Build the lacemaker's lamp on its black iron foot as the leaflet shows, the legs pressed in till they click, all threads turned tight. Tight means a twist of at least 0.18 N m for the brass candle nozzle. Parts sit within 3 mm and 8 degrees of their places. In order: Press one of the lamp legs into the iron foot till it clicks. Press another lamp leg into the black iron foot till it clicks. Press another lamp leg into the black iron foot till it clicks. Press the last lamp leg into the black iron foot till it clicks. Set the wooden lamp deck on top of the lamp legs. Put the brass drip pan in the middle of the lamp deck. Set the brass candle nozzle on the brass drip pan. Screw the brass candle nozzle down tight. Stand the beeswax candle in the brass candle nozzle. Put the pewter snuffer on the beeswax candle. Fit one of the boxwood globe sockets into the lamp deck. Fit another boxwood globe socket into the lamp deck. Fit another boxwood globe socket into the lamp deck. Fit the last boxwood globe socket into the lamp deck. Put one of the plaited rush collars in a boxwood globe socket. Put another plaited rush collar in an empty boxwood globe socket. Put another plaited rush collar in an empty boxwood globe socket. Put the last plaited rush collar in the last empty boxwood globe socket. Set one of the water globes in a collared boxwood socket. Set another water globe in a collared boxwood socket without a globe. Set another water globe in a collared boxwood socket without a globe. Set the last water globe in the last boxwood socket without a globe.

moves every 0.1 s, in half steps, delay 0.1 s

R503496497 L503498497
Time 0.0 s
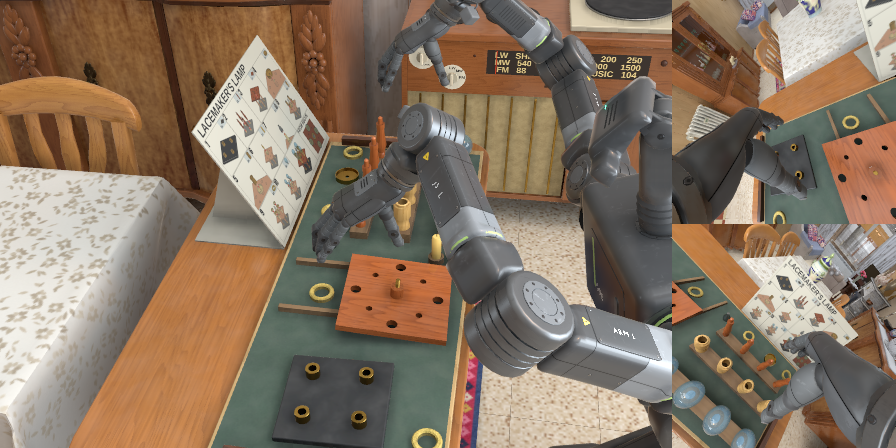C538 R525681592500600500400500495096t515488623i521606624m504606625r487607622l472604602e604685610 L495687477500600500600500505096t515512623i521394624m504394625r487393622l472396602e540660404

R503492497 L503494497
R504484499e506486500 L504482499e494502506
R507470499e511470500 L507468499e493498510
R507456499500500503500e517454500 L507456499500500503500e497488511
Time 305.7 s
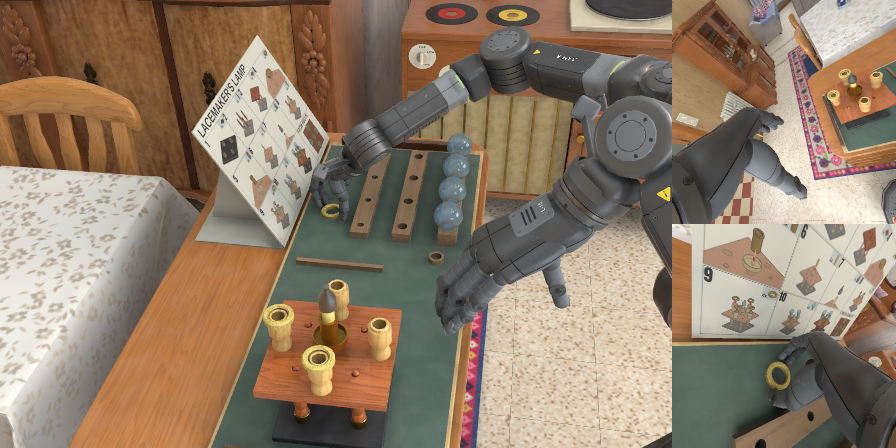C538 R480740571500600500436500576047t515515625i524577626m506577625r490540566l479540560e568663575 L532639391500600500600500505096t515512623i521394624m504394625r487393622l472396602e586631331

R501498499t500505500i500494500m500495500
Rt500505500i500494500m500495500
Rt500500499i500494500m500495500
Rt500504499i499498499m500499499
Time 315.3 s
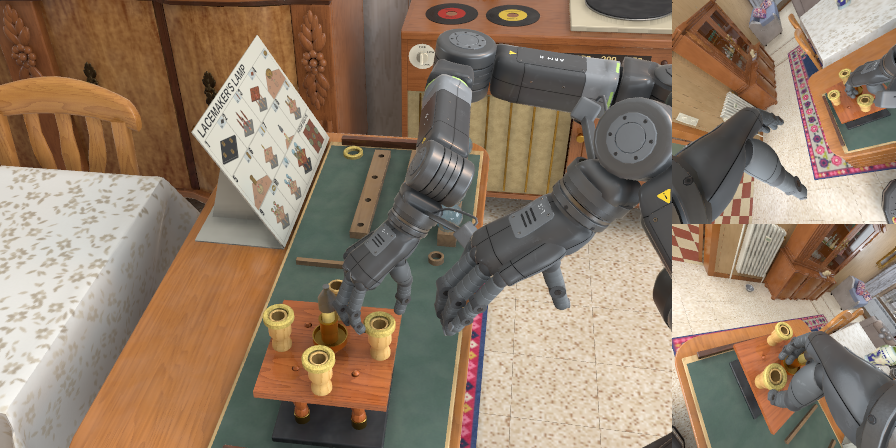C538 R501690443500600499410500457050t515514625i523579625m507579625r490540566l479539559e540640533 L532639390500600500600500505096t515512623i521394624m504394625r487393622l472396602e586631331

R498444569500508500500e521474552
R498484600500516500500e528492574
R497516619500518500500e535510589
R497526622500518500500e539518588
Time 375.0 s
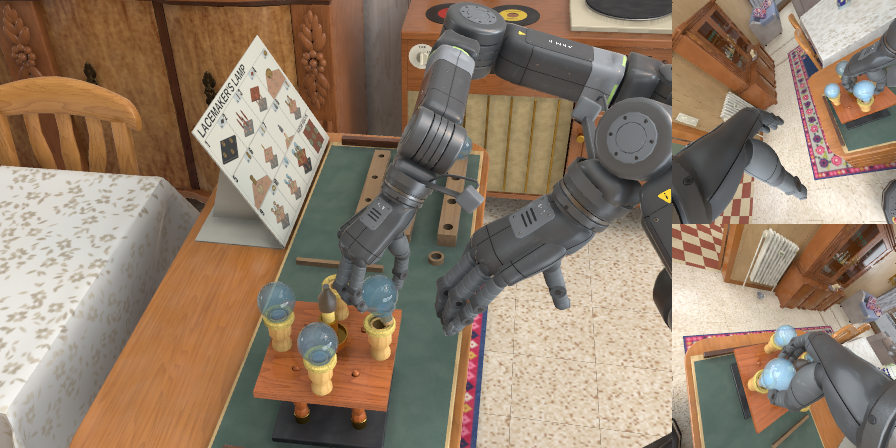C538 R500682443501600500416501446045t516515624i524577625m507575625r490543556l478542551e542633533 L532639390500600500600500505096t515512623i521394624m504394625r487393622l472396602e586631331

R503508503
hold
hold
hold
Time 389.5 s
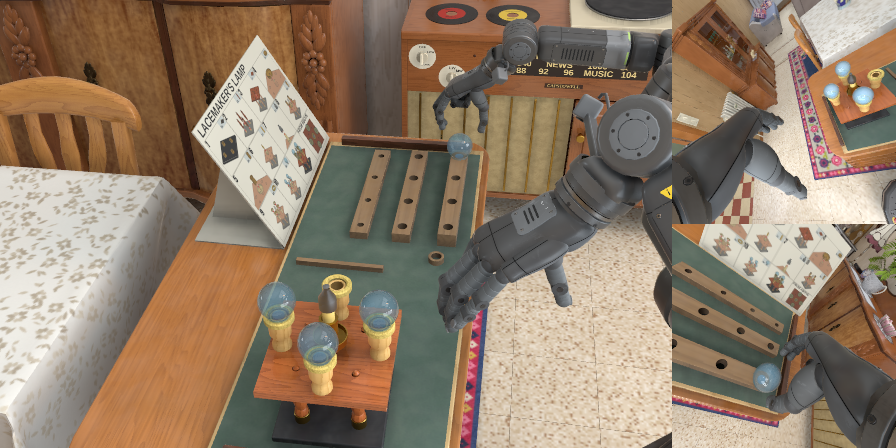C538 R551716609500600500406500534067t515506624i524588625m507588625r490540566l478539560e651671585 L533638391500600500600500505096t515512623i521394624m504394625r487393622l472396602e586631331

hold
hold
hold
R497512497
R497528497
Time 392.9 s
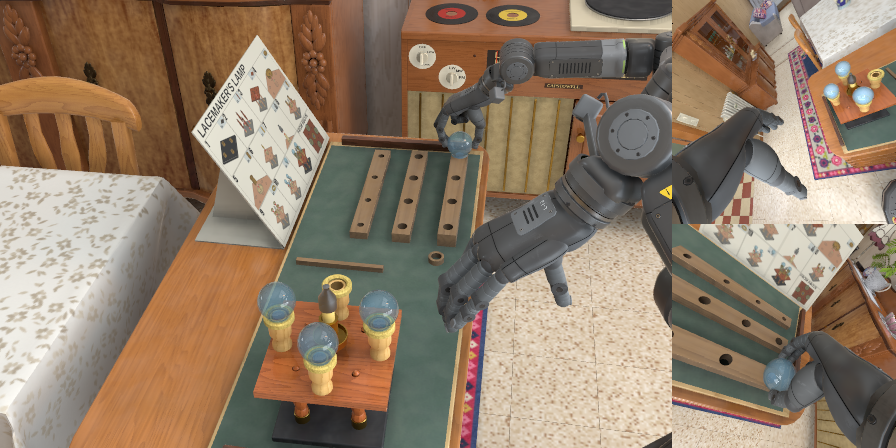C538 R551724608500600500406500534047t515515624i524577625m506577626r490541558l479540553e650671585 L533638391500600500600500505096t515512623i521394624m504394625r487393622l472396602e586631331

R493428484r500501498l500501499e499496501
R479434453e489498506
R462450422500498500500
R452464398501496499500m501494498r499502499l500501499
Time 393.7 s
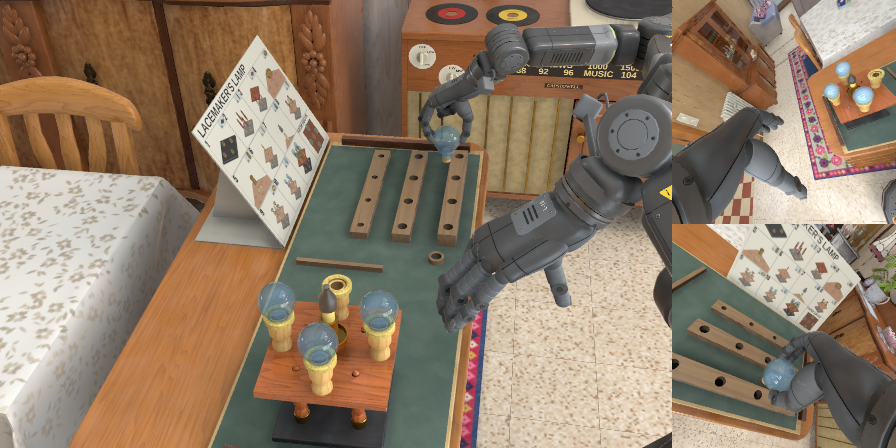C538 R538707580500600501405500531047t515515624i524577625m507576625r490543556l478542551e638666591 L532638391500600500600500505096t515512623i521394624m504394625r487393622l472396602e586631331

R452470392499498499500e412462520
R451470394499496499500e407456517
R451470394e397450510
R451470394500496500500
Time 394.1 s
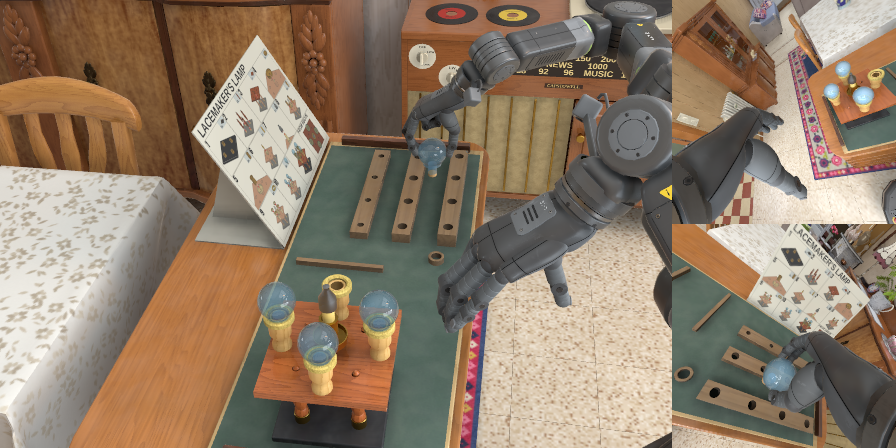C538 R529701560500600500405500530047t515515624i524577625m507576625r490543556l478542551e620657594 L532639391500600500600500505096t515512623i521394624m504394625r487393622l472396602e586631331

R454470394
R454470394500496500500
R454470394e383438470
R451468394500496500500
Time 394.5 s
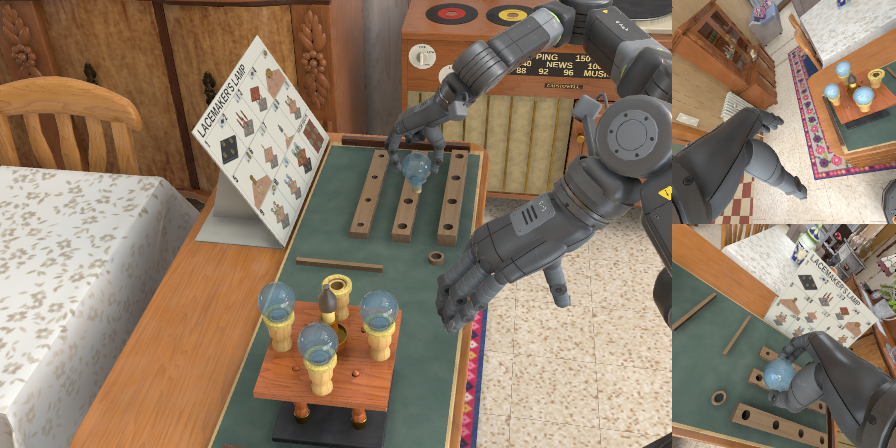C538 R520696539501600500404501528047t515515624i524577625m507576625r490543556l478542551e597647591 L532638391500600500600500505096t515512623i521394624m504394625r487393622l472396602e586631331

R452468395
R454470394
R454470394500498500500
R454468394e404452423
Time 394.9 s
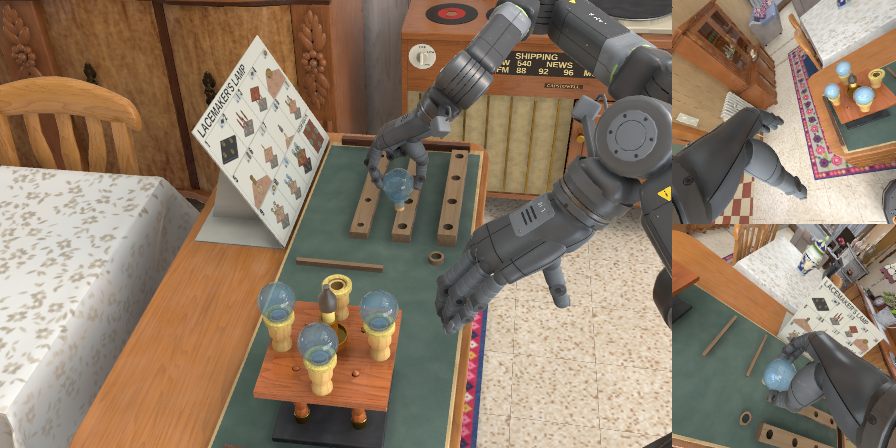C538 R510691519501600501404501526047t515515624i524577625m507576625r490543556l478542551e575636580 L532639391500600500600500505096t515512623i521394624m504394625r487393622l472396602e586631331

R455470395499496501500e414458419
R455470395e421462415
R455470395499496501500e428472414
R454468397e435472409
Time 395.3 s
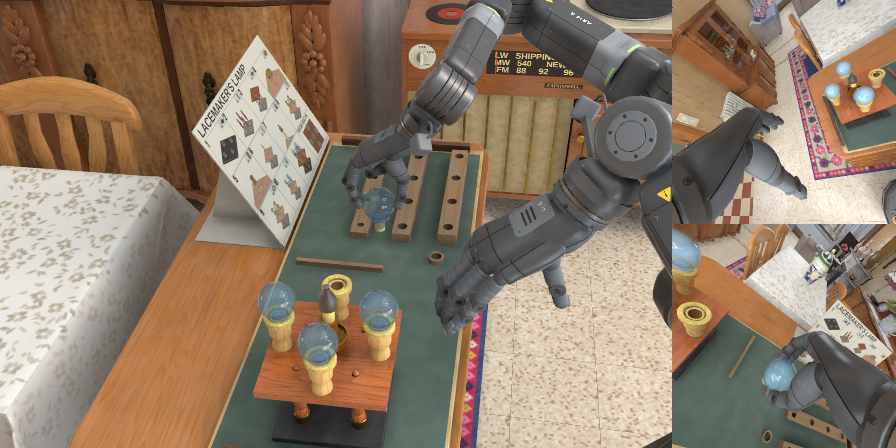C538 R501685498500600500403500524047t515515624i524577625m507576625r490543556l478542551e559629563 L532639391500600500600500505096t515512623i521394624m504394625r487393622l472396602e586631331

R455470398500496500500
R455468395
R456470397
R458472401500498503500e462484400
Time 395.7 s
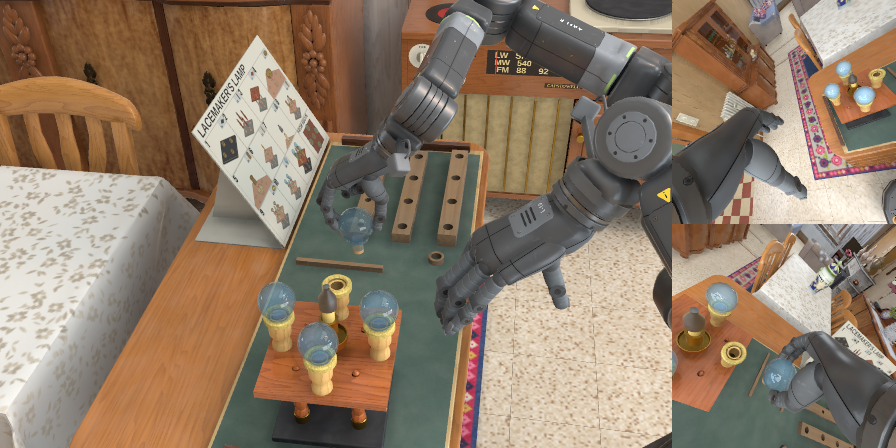C538 R492680477501600501403501523047t515515624i524577625m507576625r490543556l478542551e548625544 L532639390500600500600500505096t515512623i521394624m504394625r487393622l472396602e586631331

R462478411500496503500
R473496439
R487512467
R496514493
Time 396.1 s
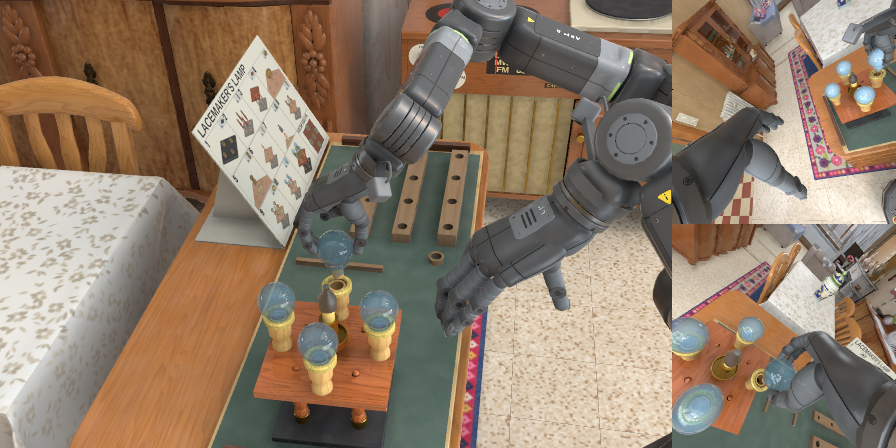C538 R485679464501600501402500521047t515515624i524577625m507576625r490543556l478542551e544625531 L532639390500600500600500505096t515512623i521394624m504394625r487393622l472396602e586631331

hold
R501500504
hold
hold
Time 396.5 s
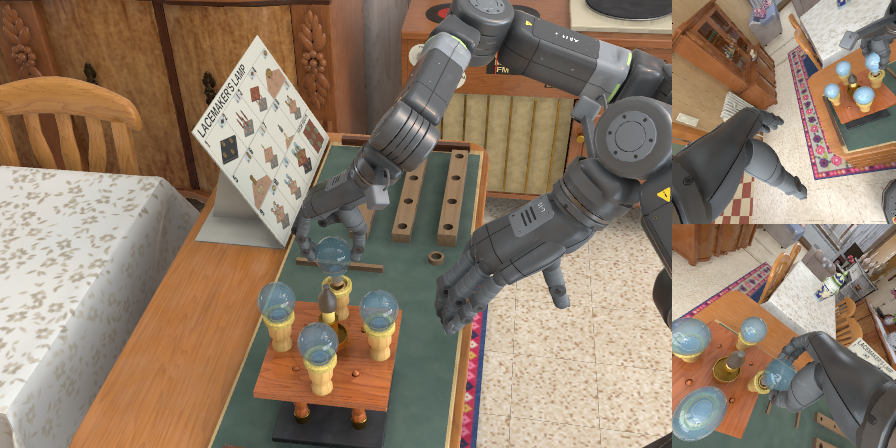C538 R485680464500600501402500521046t515515624i524577625m507576625r490543556l478542551e544625530 L532639391500600500600500505096t515512623i521394624m504394625r487393622l472396602e586631331

hold
R503496503
R506496506
R507496507
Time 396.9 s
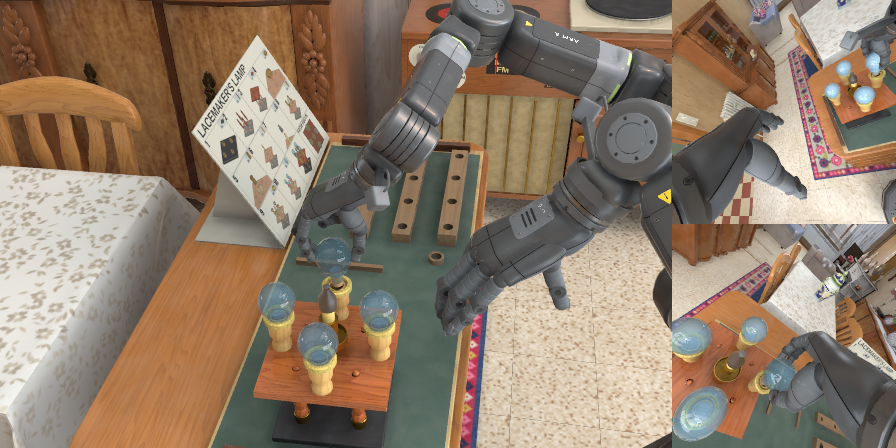C538 R485680464500600501402500521046t515515624i524577625m507576625r490543556l478542551e544625530 L532639390500600500600500505096t515512623i521394624m504394625r487393622l472396602e586631331

hold
hold
hold
R501500501503500506500
R501504501506500511500
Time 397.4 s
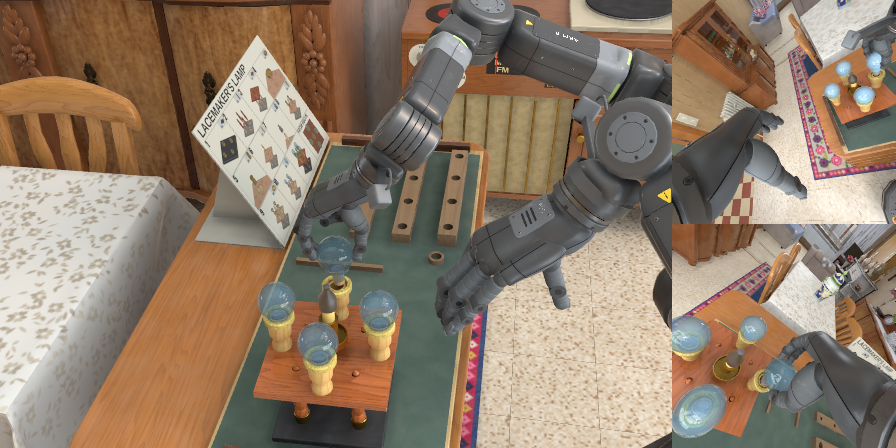C538 R486680464500600501402500521046t515515624i524577625m507576625r490543556l478542551e544625531 L532639390500600500600500505096t515512623i521394624m504394625r487393622l472396602e586631331

hold
hold
R503496503
hold
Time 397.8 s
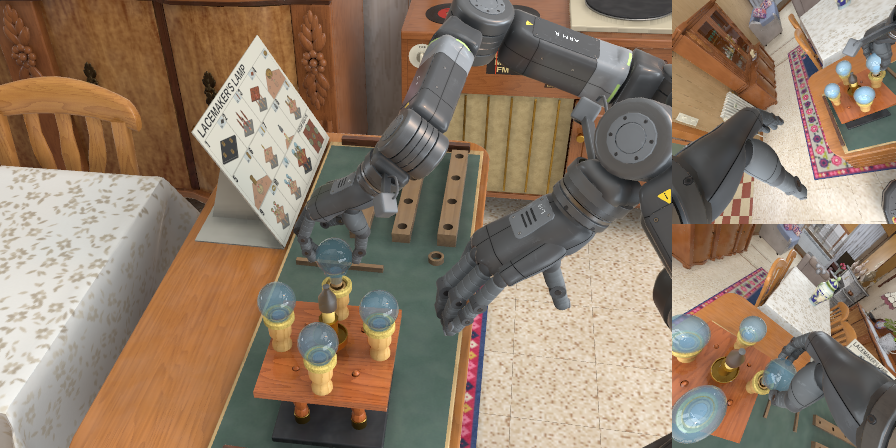C538 R486681464495600503402494521046t515515624i524577625m507576625r490543556l478542551e544625530 L532639390500600500600500505096t515512623i521394624m504394625r487393622l472396602e586631331

hold
R503498503501500501500
R503500503
R503504503
R503506503
R503508503t502512499m499495499
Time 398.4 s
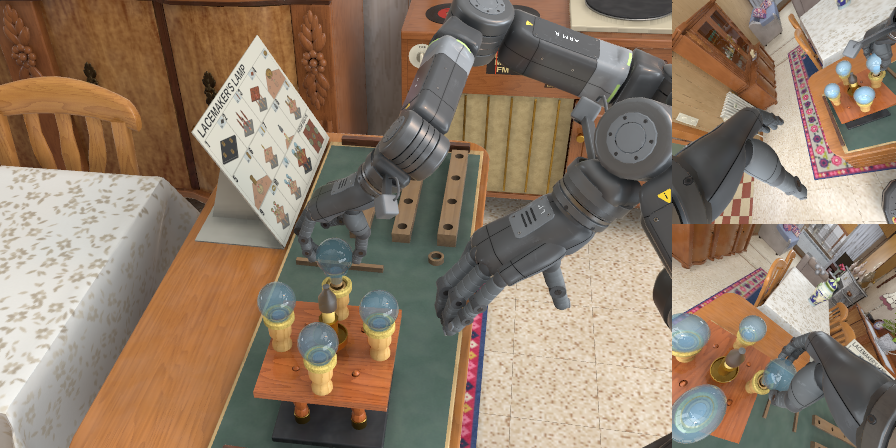C538 R486682464495600504402494521046t515515624i524577625m507576625r490543556l478542551e544625530 L532639390500600500600500505096t515512623i521394624m504394625r487393622l472396602e586631331

hold
hold
hold
R501508501
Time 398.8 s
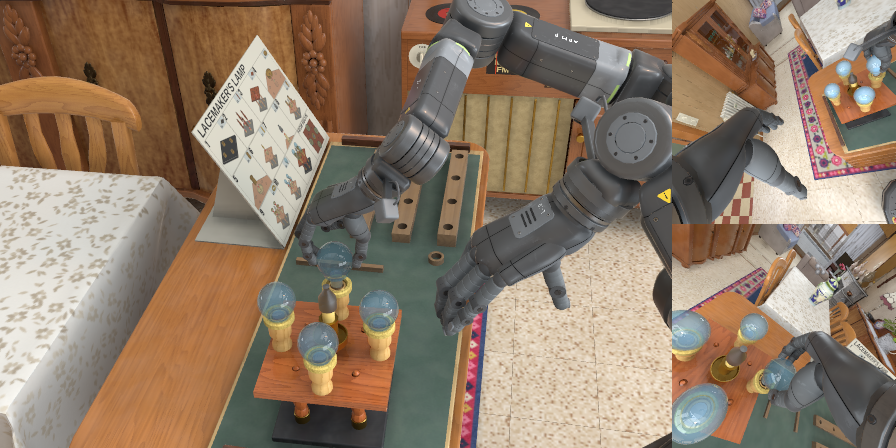C538 R486683464495600504402494521046t516515624i524577625m506576625r490543556l478542551e543626530 L532639390500600500600500505096t515512623i521394624m504394625r487393622l472396602e586631331

R501518501
R503524503
R503524503t500512499
R503514503
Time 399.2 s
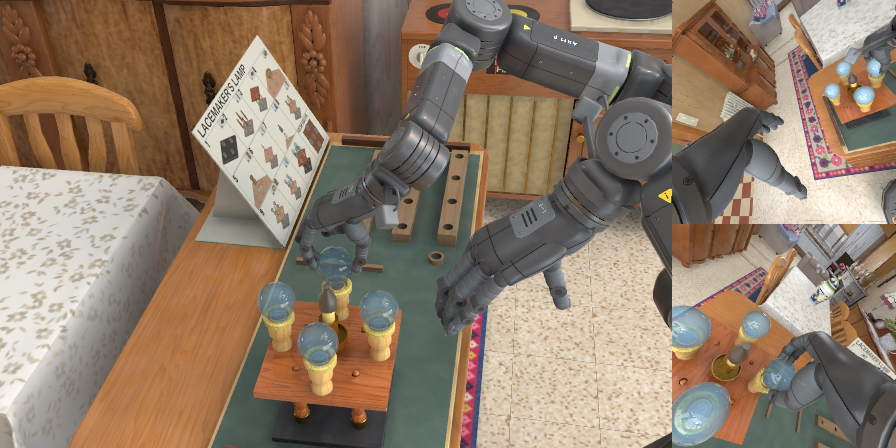C538 R486686464495600504402494521046t516515624i524577625m506576625r490543556l478542551e543628530 L532639390500600500600500505096t515512623i521394624m504394625r487393622l472396602e586631331

hold
hold
hold
hold
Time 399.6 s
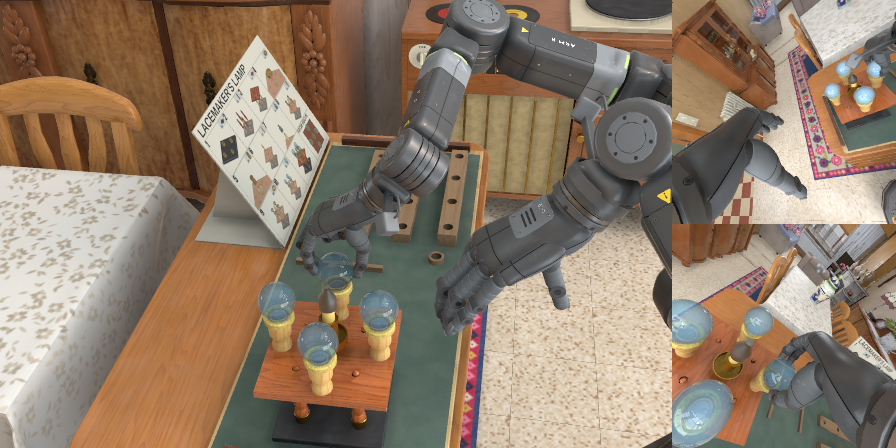C538 R486688464494600504402494521047t515515625i524577625m506576625r490543556l478542551e543628530 L532639390500600500600500505096t515512623i521394624m504394625r487393622l472396602e586631331

Rt500506500i500497500m500497500
R501498501t500500499i500499500m500499500
Rt500499500i500501500m500501500
Rt500498500i500502500m500502500
Rt500498500i500503500m500503500
Rt500498500i500503500m500503500
Rt500493500i500508500m500509500r500498504l501498502
Rt500491500i500510500m500512500r500499504l500499503
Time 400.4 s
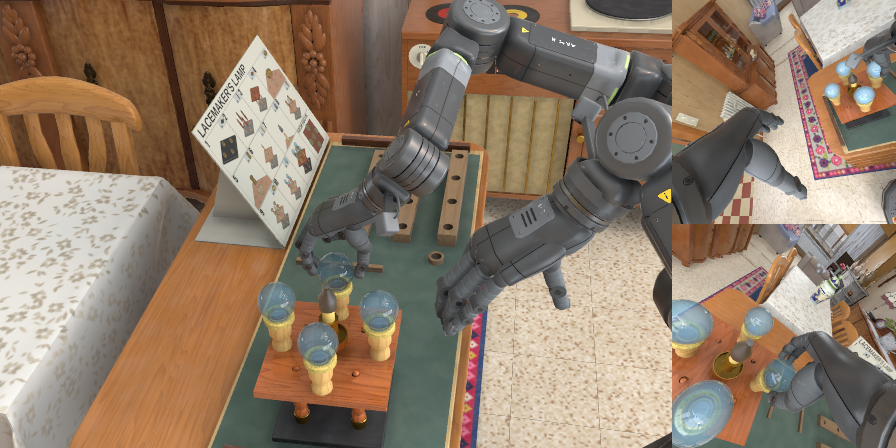C538 R486688464495600504402494521054t515511624i524581625m506580625r490543556l478542551e542628530 L532639390500600500600500505096t515512623i521394624m504394625r487393622l472396602e586631331

Ri500509500r500498507l501498506
Rl500499504
Rr500500504
Rr500500502l500500502
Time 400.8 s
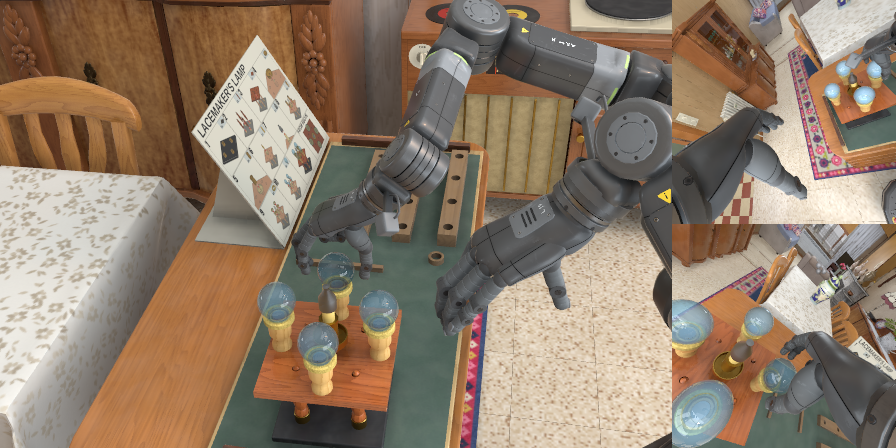C538 R486688464495600504402494521073t515503624i524591626m506591625r490541563l478540557e542628530 L532639390500600500600500505096t515512623i521394624m504394625r487393622l472396602e586631331

Rr500500502
hold
R501488504r500500502l501500501
R501470504e506482500
R507452504e511470503
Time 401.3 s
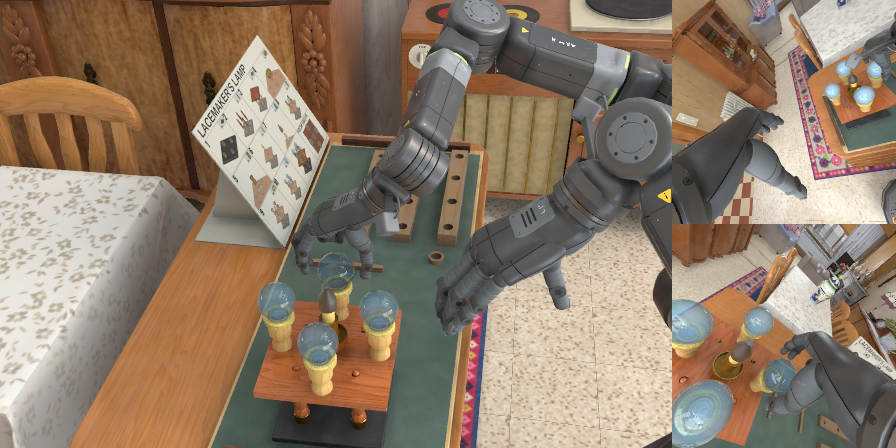C538 R486687464495600504402494521073t515503624i524591626m506591625r490541566l478540559e543627530 L532639390500600500600500505096t515512623i521394624m504394625r487393622l472396602e586631331

R518442507l500499501
R542444514r500499500
R569452527
R593462534
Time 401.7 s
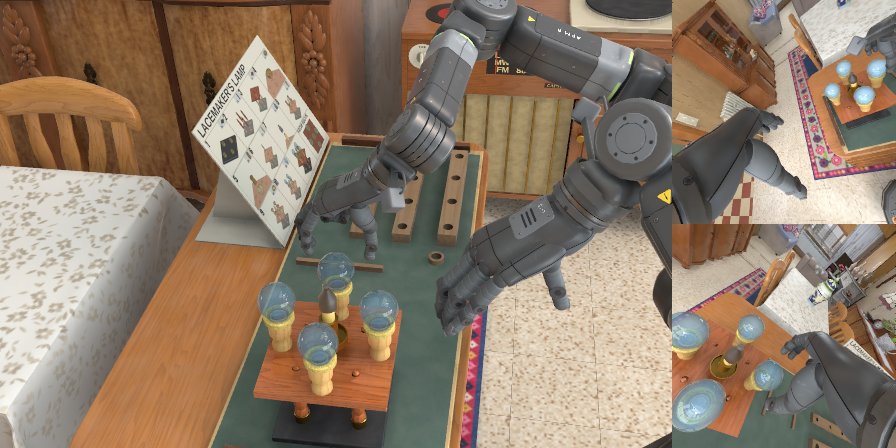C538 R491677466494600504402494521073t515503624i524591626m506591625r490540566l478539560e546621534 L532639390500600500600500505096t515512623i521394624m504394625r487393622l472396602e586631331

R605468540e534470554
R606470538e537470548
R600472536e535472544
R583478530e530480535
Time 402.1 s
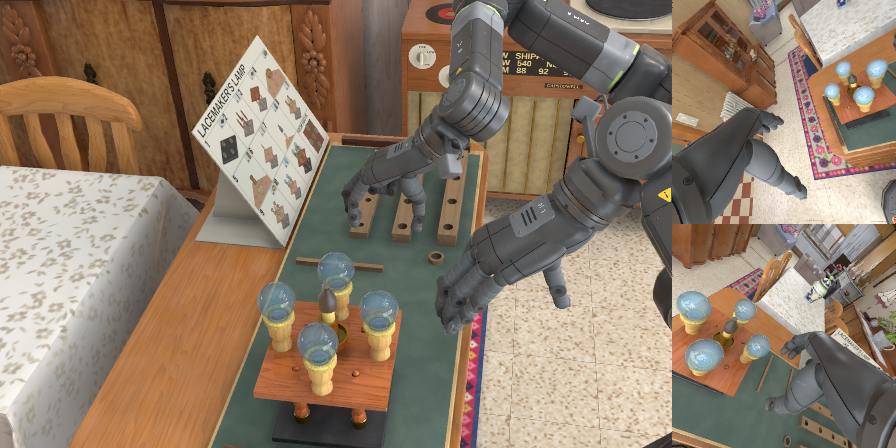C538 R510671473494600504402493521073t515503624i524591626m506591625r490540566l478539560e553616545 L532639391500600500600500505096t515512623i521394624m504394625r487393622l472396602e586631331

R564482521
R540490514
hold
hold
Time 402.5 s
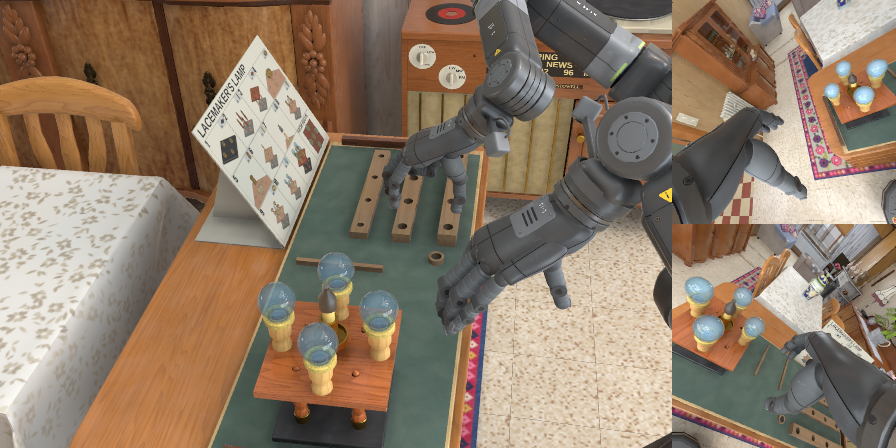C538 R521668477494600504402493521073t515503624i524591626m506591625r490540566l478539560e557614548 L532639390500600500600500505096t515512623i521394624m504394625r487393622l472396602e586631331

hold
hold
hold
hold
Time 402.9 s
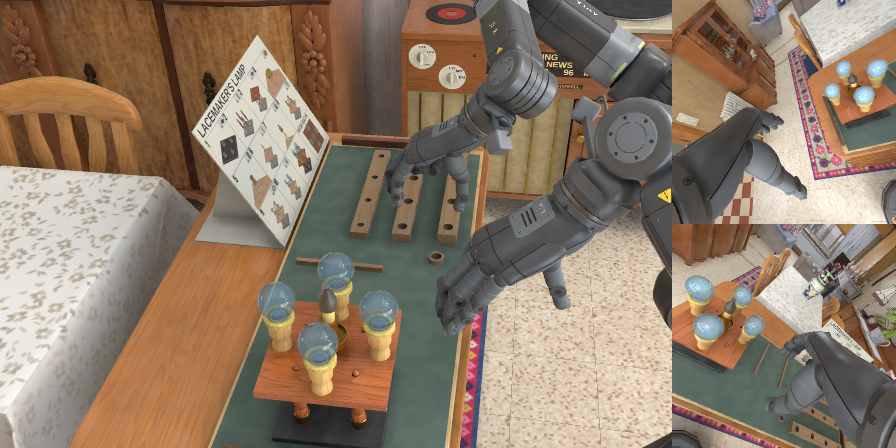C538 R521668476494600504402494521073t515503624i524591626m506591625r490540566l478539560e556614548 L532639390500600500600500505096t515512623i521394624m504394625r487393622l472396602e586631331

hold
hold
hold
hold
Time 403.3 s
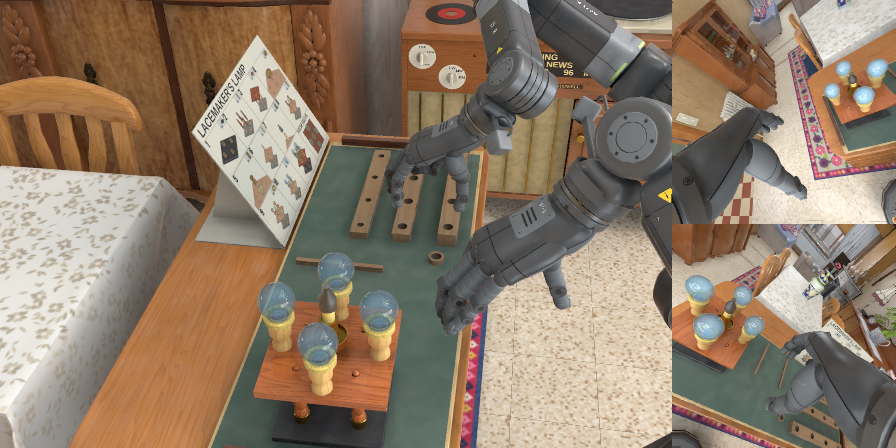C538 R521668476494600504402494521073t515503624i524591626m506591625r490540566l478539560e556614548 L532639390500600500600500505096t515512623i521394624m504394625r487393622l472396602e586631331

hold
hold
hold
hold
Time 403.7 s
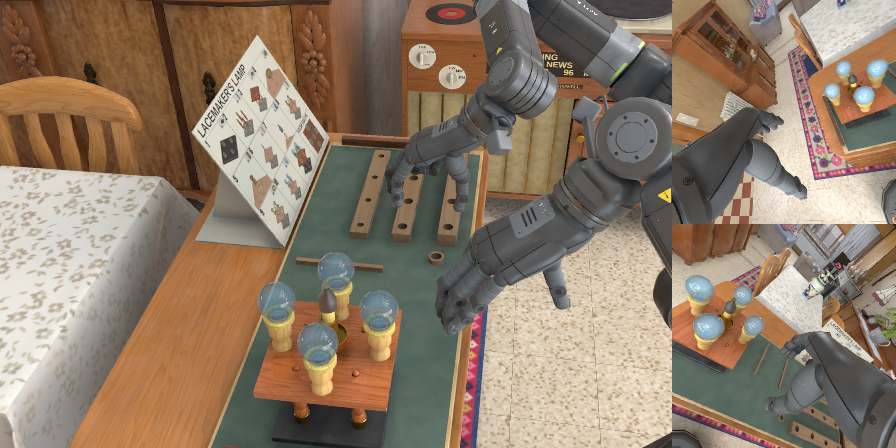C538 R521668476494600504402494521073t515503624i524591626m506591625r490540566l478539560e556614548 L532639390500600500600500505096t515512623i521394624m504394625r487393622l472396602e586631331

done
